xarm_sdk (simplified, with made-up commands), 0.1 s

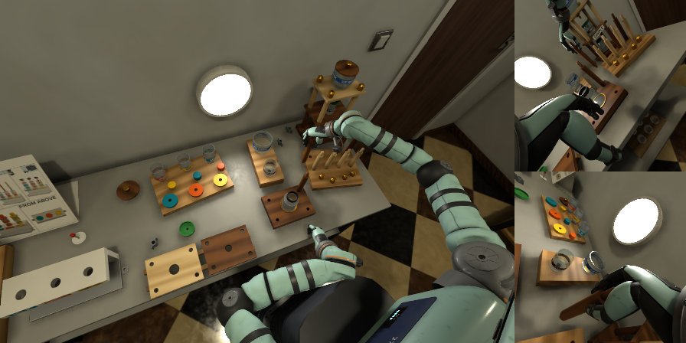R 609 -316 202, 0 -1 -100, 92 38 0, 15, tips 13 25 104, 21 52 105, 5 53 105. L 316 -93 143, 0 0 -100, -91 42 0, 60, tips 12 -3 105, 20 -75 105, 6 -76 106. Base. Camera 306 228 965, 36 -34 -87, -58 -81 7
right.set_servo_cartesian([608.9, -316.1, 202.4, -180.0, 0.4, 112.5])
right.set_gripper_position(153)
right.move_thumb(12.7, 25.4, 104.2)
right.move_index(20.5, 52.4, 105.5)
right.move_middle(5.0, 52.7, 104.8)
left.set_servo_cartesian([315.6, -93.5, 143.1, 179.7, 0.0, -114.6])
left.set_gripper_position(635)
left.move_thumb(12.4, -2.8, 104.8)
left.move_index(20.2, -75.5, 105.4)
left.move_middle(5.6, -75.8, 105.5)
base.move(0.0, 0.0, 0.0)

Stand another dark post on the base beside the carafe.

right.set_servo_cartesian([597.1, -265.4, 205.5, -180.0, 0.0, 111.0])
right.set_gripper_position(0)
right.move_thumb(14.3, 39.6, 99.8)
right.move_index(18.9, 44.1, 102.7)
right.move_middle(4.7, 47.4, 102.6)
left.set_servo_cartesian([315.8, -93.6, 143.4, 179.8, 0.0, -114.6])
left.set_gripper_position(640)
left.move_thumb(12.6, -2.2, 104.7)
left.move_index(20.1, -75.0, 105.3)
left.move_middle(5.5, -76.2, 105.5)
base.move(0.0, 0.2, 0.0)
